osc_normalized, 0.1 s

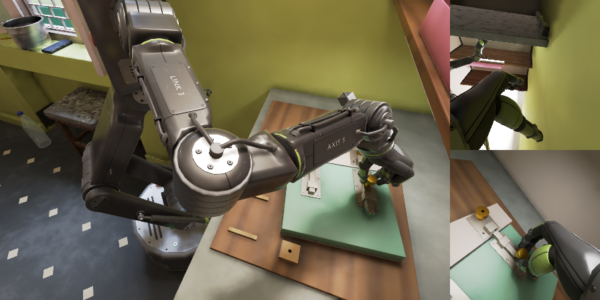R 437 -522 885, -1 1 -100, 94 -35 -1, 18, tips 14 30 124, 24 63 125, 6 63 125, -10 42 56, -22 41 51. L 227 188 798, 62 28 73, -45 89 3, 96, tips 15 12 123, 21 -106 124, 4 -106 125, -13 -107 122, -28 -104 102. Base. Camera -3 -711 1344, 24 65 -72, 92 -38 -3

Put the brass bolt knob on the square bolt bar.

[-0.001, 0.002, -0.003, -0.001, 0.005, -0.270, 0.93, 0.000, 0.000, 0.000, 0.000, 0.000, 0.000, 0.000, 0.000, 0.000, 0.000, 0.000, 0.000, 0.000, 0.000, 0.000, 0.000, 0.000, 0.000, 0.000, 0.000, 0.000, -1.00, 0.000, 0.000, 0.000, 0.000, 0.000, 0.000, 0.000, 0.000, 0.000, 0.000, 0.000, 0.000, 0.000, 0.000, 0.000, 0.000, 0.000, 0.000]
